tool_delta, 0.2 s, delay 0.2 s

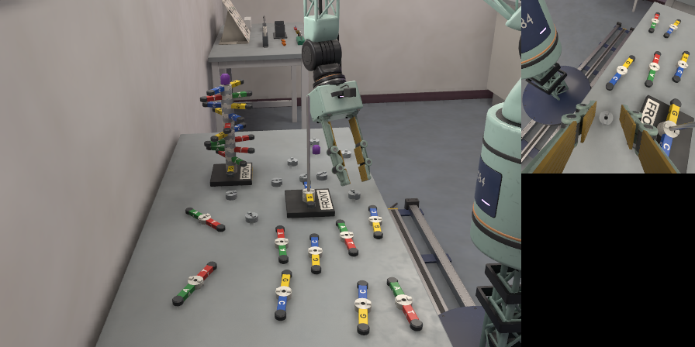R 222 577 1249, 20 84 -50, -92 -1 -38, 50. Camera 645, -2 41 91, 100 4 0

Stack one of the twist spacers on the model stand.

R501497503515500479500
